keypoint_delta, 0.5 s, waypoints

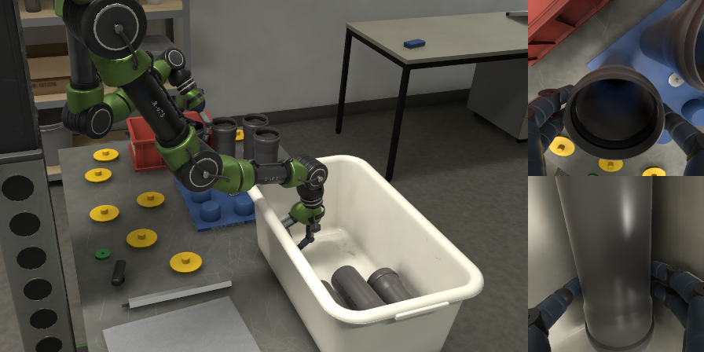R 93 978 1309, -48 87 -13, -82 -50 -29, 69, tips 0 -44 146, 12 43 147, -12 43 147. L -199 846 1705, -2 100 0, 93 1 -36, 80, tips 0 48 145, 12 -49 147, -12 -48 147. Base. Camera 1038, 2 50 86, 100 -4 0

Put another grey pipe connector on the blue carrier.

R500500500486492495514509505t500531492i500475496m500476496 L500454500523500492478499509t500512500i500490500m500488500 B500500500
